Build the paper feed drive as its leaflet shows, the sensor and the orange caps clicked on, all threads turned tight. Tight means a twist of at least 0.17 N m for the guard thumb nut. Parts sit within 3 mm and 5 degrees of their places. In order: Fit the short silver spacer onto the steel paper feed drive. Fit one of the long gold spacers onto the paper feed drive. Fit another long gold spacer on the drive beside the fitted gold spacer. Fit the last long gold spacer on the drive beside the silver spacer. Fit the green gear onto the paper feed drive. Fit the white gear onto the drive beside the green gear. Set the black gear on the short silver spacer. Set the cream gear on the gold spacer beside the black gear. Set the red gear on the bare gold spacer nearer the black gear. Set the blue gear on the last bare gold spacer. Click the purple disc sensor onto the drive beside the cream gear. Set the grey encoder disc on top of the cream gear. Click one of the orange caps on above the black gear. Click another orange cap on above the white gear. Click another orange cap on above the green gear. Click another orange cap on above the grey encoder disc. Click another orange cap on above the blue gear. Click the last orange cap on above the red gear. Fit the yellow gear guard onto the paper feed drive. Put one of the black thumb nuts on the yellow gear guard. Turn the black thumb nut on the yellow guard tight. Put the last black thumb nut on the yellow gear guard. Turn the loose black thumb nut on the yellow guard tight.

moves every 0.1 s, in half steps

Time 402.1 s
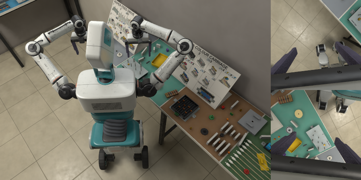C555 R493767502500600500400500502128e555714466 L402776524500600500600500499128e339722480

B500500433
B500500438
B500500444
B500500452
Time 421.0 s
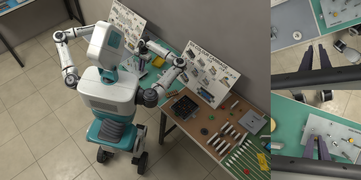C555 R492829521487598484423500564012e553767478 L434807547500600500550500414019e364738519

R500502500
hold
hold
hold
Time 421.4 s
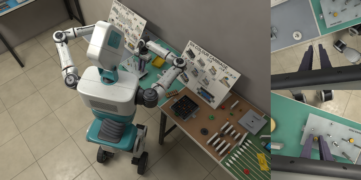C555 R492829521487598484423500564019e553767478 L434807547500600500550500414019e364738519

hold
hold
R500486500
R504470499
R511448492
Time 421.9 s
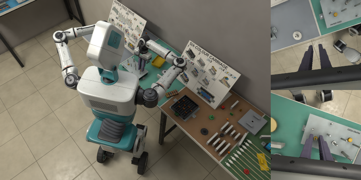C555 R492826521487598484423500564019e553766478 L434807547500600500550500414019e364738519

R523432483500502500508
R545432469502506500500
R566444454504510497500
R580468443503512495500
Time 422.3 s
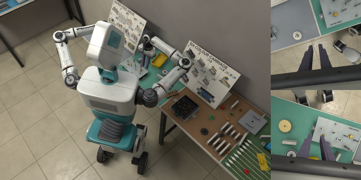C555 R502812515487598487426499567027e562760471 L434807547500600500550500414019e364738519

R586488440503512495500
R588498439503514495500
R588502439501514494500e553496408
R587502438501514494500
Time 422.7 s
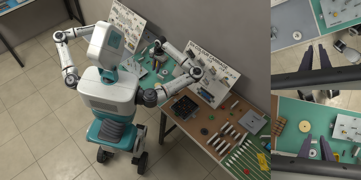C555 R521810501490599492433499575027e575759451 L434807547500600500550500414019e364738519

R587500438503514495500
R590500439503514495500
R590502439501514494500
R588502439501514494500
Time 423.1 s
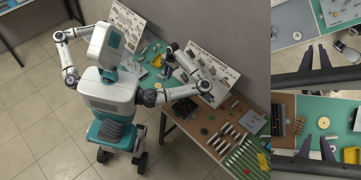C555 R541810488493600496442499581027e582761428 L434807547500600500550500414019e364738519

R587500438503514493500
R587500438503514493500
R588500439503514493500
R590500439501514494500
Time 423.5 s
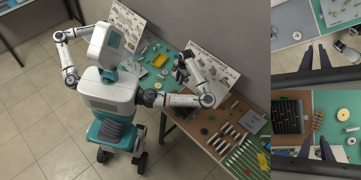C555 R558810476496600499450499587027e582763405 L434807547500600500550500414019e364738519

R589500437501514494500
R587500438502516491500
R588500439502516491500
R590500439501514494500e476508442 Le500498500
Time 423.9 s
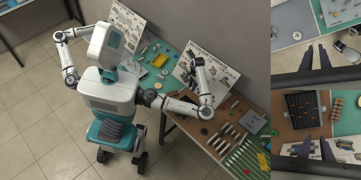C555 R580810461501600501462499592027e577763388 L434807547500600500550500414019e364738519

R590500439501514494500e476510450
R587500438500514492500e477506456
R587500438500514492500e480502463
R590500439500514492500e482504471
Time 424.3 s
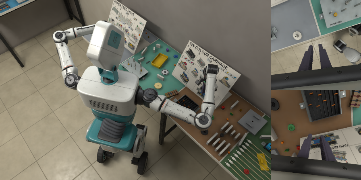C555 R597810449505600502470500595027e572765378 L434807547500600500550500414019e364738519

R592500441500514492500
R593500445502516491500
R596500450502516491500
R600498459500514492500
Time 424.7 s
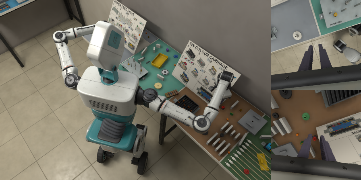C555 R620811434511599503483499599027e571764374 L434807547500600500550500414019e364738519

R604498469500514492500e520500529
R607500483500514492500
R607502495500514492500
R607512507498514490500
